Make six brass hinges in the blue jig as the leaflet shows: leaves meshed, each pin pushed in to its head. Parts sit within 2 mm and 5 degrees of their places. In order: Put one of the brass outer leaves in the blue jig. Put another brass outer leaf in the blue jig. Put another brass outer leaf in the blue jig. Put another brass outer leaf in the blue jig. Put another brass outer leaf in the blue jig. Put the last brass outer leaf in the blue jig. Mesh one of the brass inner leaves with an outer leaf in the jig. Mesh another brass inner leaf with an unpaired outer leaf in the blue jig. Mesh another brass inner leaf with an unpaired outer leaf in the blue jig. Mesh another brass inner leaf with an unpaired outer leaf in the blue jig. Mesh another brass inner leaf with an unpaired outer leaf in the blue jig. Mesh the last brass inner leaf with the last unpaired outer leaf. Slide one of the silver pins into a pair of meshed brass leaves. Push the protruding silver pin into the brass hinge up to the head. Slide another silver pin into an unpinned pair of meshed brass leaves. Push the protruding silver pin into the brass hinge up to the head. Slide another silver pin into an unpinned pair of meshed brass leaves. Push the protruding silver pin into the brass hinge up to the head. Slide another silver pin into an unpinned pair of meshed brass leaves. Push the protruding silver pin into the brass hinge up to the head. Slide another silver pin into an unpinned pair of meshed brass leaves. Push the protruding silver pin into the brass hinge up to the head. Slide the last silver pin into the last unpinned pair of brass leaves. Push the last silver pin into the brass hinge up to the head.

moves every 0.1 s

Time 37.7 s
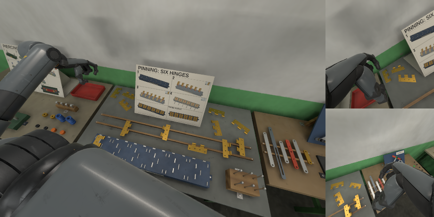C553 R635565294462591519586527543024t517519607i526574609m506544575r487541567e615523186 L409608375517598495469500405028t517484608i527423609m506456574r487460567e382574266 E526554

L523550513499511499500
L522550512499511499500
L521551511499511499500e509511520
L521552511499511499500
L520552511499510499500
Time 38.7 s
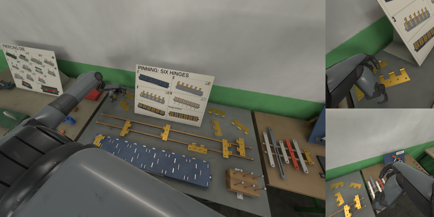C553 R635565294462591519586527543024t517519607i526574609m506544575r487541567e615523186 L429656385516597484440497420028t517484608i527423609m506456574r487460567e397590288 E526554

L502507501
hold
hold
L500500500
hold
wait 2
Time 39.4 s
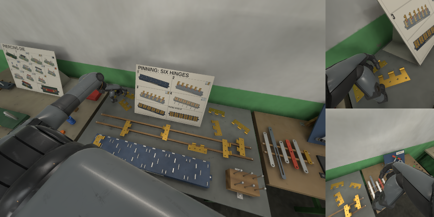C553 R635565294462591519586527543024t517519607i526574609m506544575r487541567e615523186 L429657385516597484439497421028t517484608i527423609m506456574r487460567e398591289 E526554

L504505497500501500500
L509511493
L513517490500501500500
L515519489
L511518492500501500500
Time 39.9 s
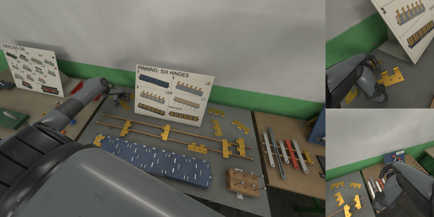C553 R635565294462591519586527543024t517519607i526574609m506544575r487541567e615523187 L433662382516597484438497422028t517484608i527423609m506456574r487460567e400593287 E526554

L504513497
L500508499
L500504500
L500502500
hold
